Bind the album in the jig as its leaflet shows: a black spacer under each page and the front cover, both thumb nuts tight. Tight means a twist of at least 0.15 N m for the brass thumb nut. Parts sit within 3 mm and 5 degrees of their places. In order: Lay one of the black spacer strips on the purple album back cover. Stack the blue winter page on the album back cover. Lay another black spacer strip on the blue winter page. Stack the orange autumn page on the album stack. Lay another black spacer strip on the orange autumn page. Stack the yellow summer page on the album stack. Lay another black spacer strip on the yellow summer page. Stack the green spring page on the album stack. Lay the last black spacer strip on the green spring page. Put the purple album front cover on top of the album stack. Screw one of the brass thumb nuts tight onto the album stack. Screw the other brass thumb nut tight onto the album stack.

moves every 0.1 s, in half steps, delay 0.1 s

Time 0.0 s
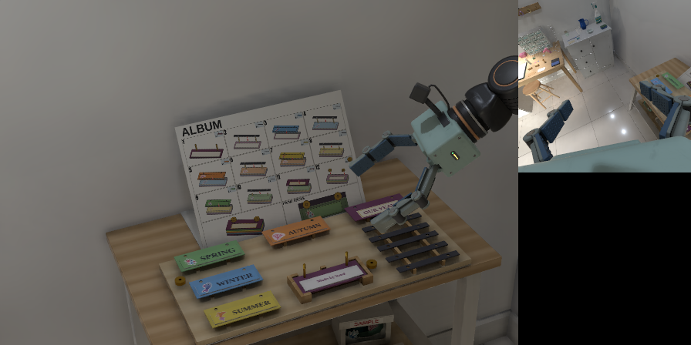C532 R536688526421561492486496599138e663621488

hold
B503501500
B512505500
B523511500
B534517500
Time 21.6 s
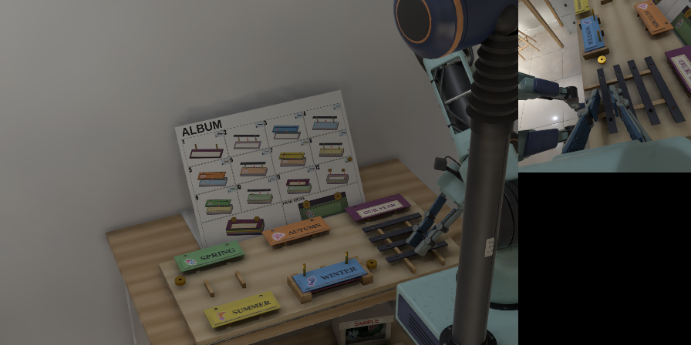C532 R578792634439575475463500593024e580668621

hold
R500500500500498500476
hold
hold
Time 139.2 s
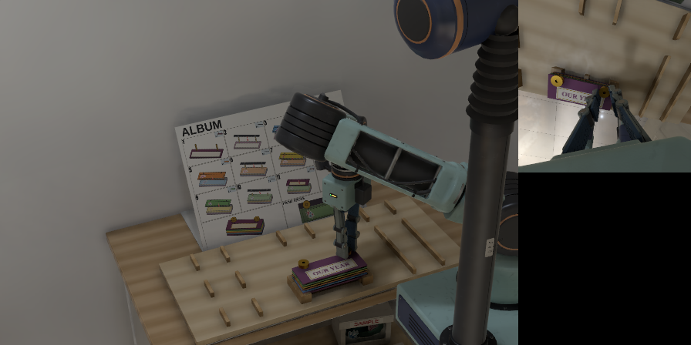C532 R537782622500600500572500569021e516670549

hold
hold
R500502500500500500514
hold
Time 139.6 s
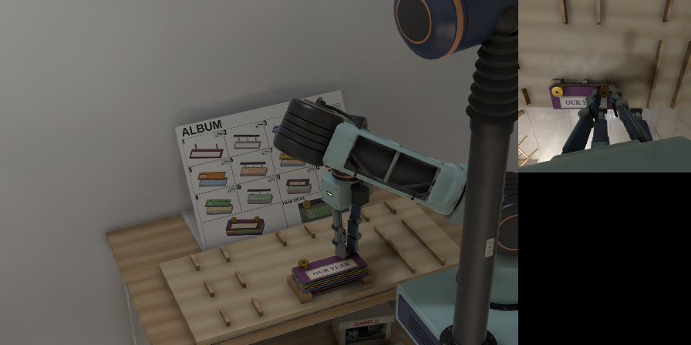C532 R537782622500600500579500561021e516670548

hold
hold
R502500501500494500500
R501498503500474500500e500498500
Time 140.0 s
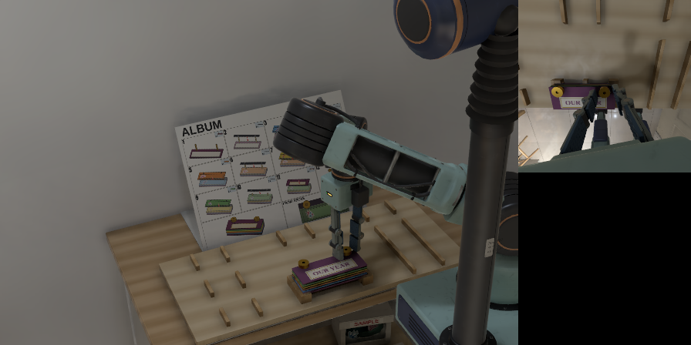C532 R537782622500600500578500562036e516670549

R499498502500448500500
R499498502500418500500
R501498503500400500500e514474511
R501498503500392500500
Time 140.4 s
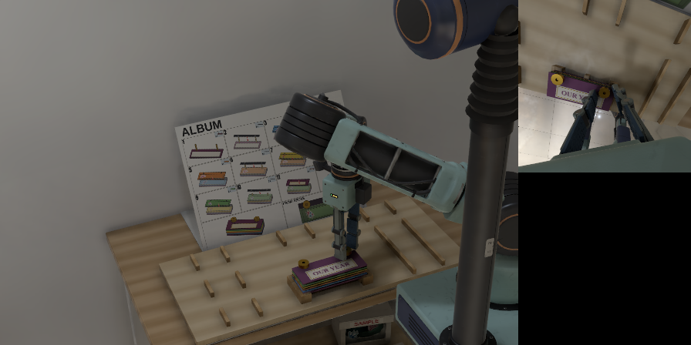C532 R537782623500600500533500594036e518666550

R500500500500390500500e518472513
R500500500499390502500
R500500500499388502500e520472520
R499500502500390500500
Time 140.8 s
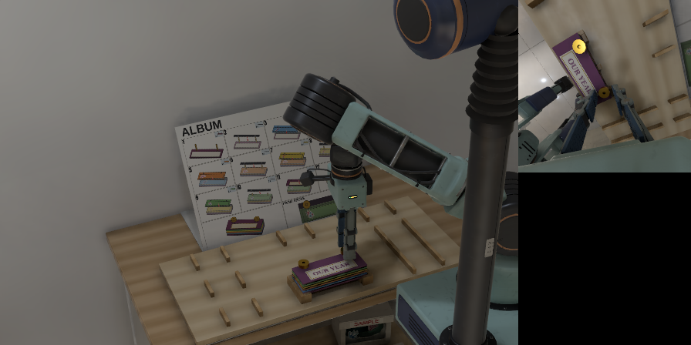C532 R537782623500600500451500587036e522660554

R499500502500390500500
R500500500500390500500e525472521
R500500500500390500500
R498500499500390500500e528472520
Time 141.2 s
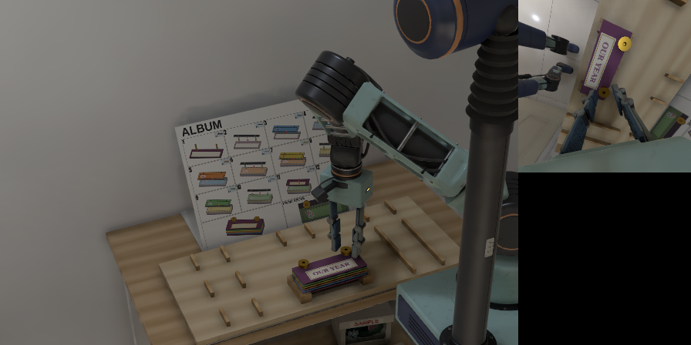C532 R537782623500600500405500532036e528653559

R500498500499392502500
R500498500499388502500e530474524
R500500500500388500500
R498500499500390500500
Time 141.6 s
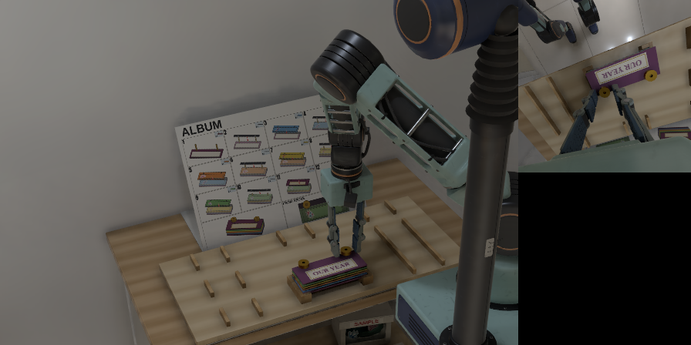C532 R537782623500600500413500452036e535648564

R498500499500390500500
R500500500500390500500e531480522
R501500498500392500500
R499500497500390500500
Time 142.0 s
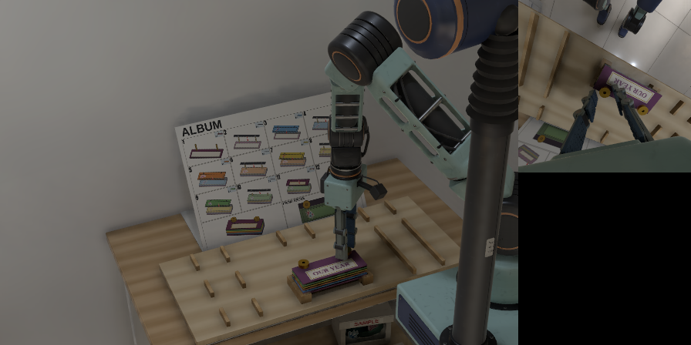C532 R536782622500600500477500403036e542643569

R501500498499390502500e530484524
R501500498497390501500
R501500498498390499500
R500500500500388500500
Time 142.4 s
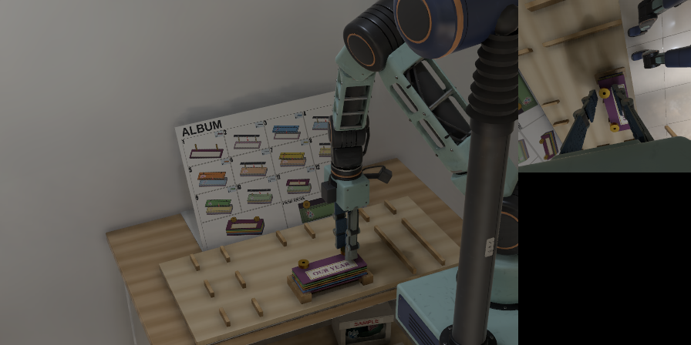C532 R536782622500600500557500418036e549640575

R501500498499394502500
R501500498499408502500e527492517
R500498500500432500500
R500500500500464500500
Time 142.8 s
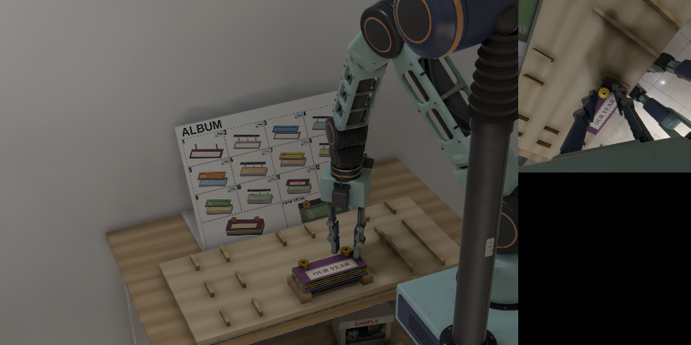C532 R537782622500600500598500478036e554638579

hold
hold
hold
R500500500500500500482
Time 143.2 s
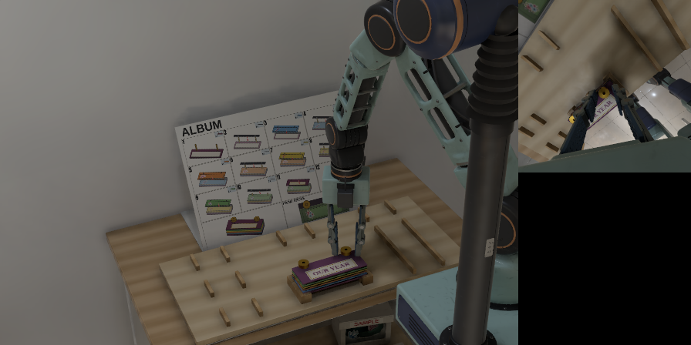C532 R537782622500600500599500487036e555638579

R500500500
hold
hold
hold
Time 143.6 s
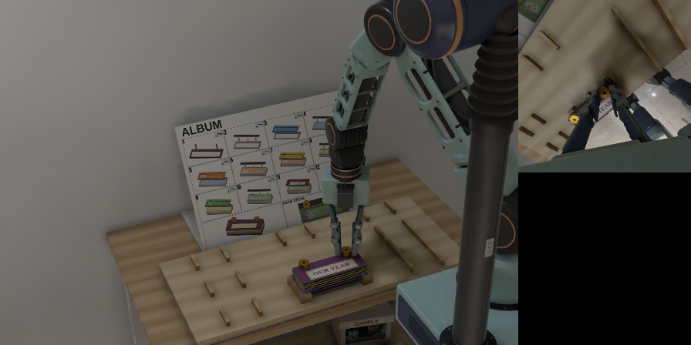C532 R537782622500600500599500488022e555638579

hold
R500500500500504500494
R501500498500526500500
R499502497500554500500
R499502497500580500500e474506481
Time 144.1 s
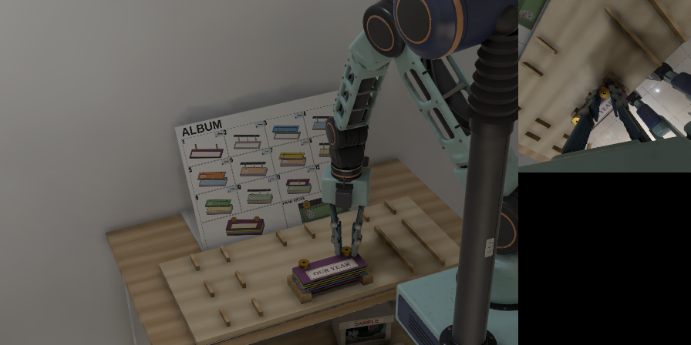C532 R537782622500600500595500467021e554638578

R499502497500600500500
R498502499501608498500
R500502500501610498500
R500502500501612498500e461518473
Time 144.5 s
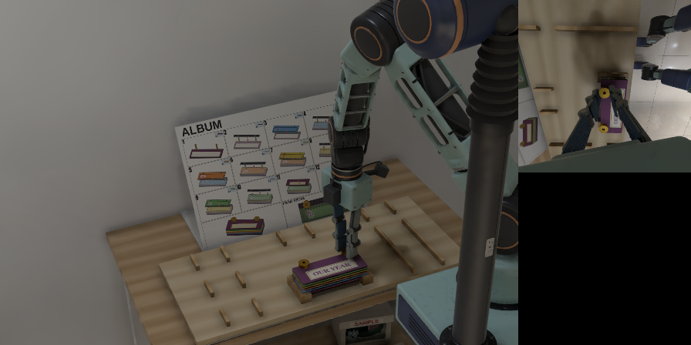C532 R537782622500600500543500410021e548640573

R500502500500610500500
R499502502501612498500
R499502502499610497500e459524472
R499502502500608500500
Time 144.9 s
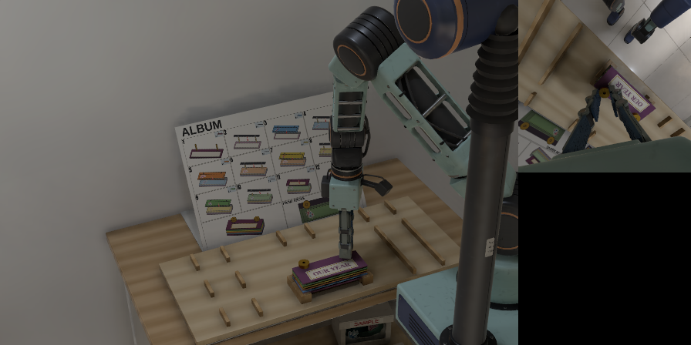C532 R537782622500600500463500407021e540644568

R500502500501612498500e463526472
R500502500501610498500
R499502502501610498500e464530475
R501502503500612500500
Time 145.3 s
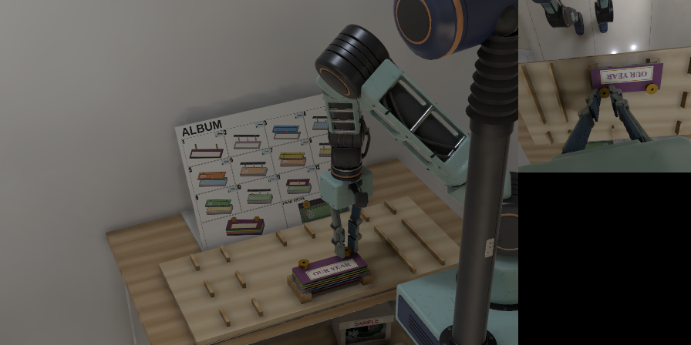C532 R537782622500600500406500466021e532649562

R500502500501612498500e465532473
R500502500501612498500
R500502500501610498500e470532476
R500502500501610498500
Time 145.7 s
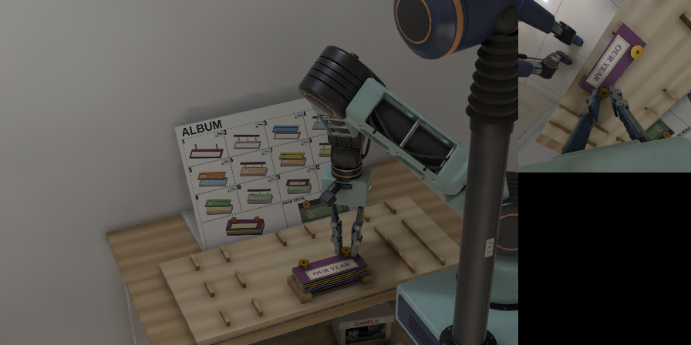C532 R537782622500600500412500547021e526656557

R500502500501612498500e472534477
R501502498500610500500
R501502498501610498500e477534481
R501502498501612498500
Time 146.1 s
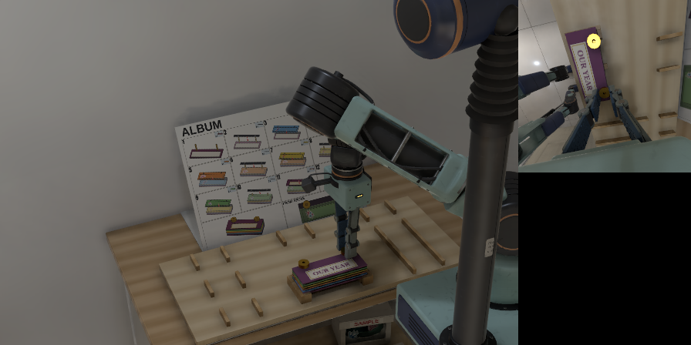C532 R537782622500600500475500597021e521662553

R501502498501612498500e478534482
R500502500500612500500
R500502500500608500500e482530487
R500502500500592500500
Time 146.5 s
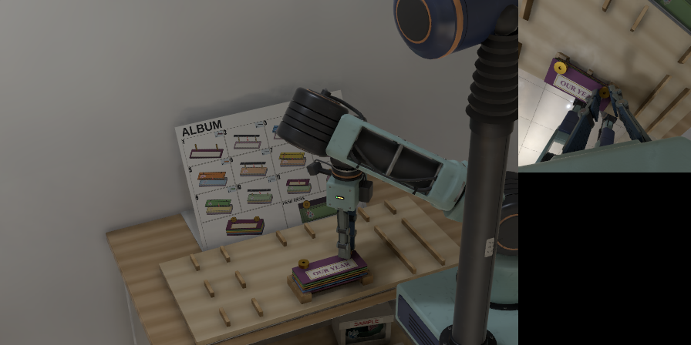C532 R537782622500600500562500578021e517669549

R500502500501568498500
R500502500500538500500
R500502500500512500500
hold
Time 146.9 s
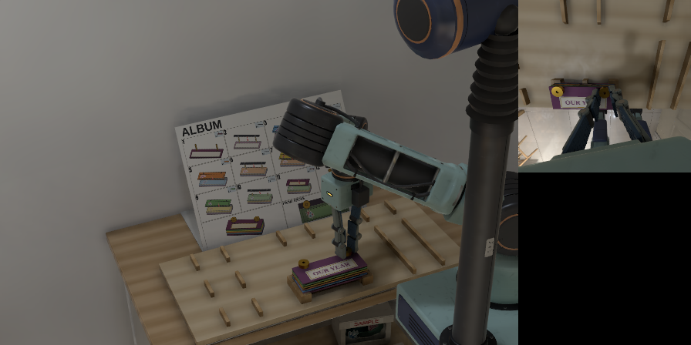C532 R537782622500600500579500561021e516670548

hold
R500502500500500500514
hold
hold
